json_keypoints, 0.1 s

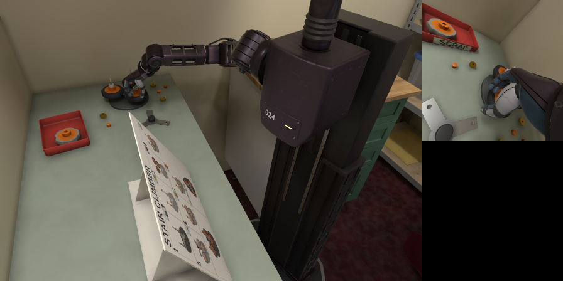R 226 -615 94, 0 -1 -100, 50 -86 1, 34, tips 12 16 105, 20 63 105, 5 63 105, -8 34 55, -19 34 49. Base. Camera 629 372 746, -47 -60 -65, -80 61 2
{"arm": {"points": [225.8, -613.7, 213.6, 212.0, -591.2, 93.4, 239.4, -638.2, 93.8], "thumb": [12.4, 15.7, 104.6], "index": [19.7, 62.5, 105.1], "middle": [5.3, 62.9, 104.9], "ring": [-8.4, 33.9, 55.4], "little": [-18.5, 33.6, 49.3]}, "base": [0.0, 0.0, 0.000]}

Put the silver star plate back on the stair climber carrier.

{"arm": {"points": [213.3, -566.8, 181.3, 198.0, -544.1, 61.3, 228.4, -589.5, 61.2], "thumb": [12.4, 15.6, 104.5], "index": [19.6, 63.3, 105.0], "ring": [-8.4, 33.7, 55.5], "little": [-17.5, 32.6, 50.3]}, "base": [0.1, 0.1, 0.000]}
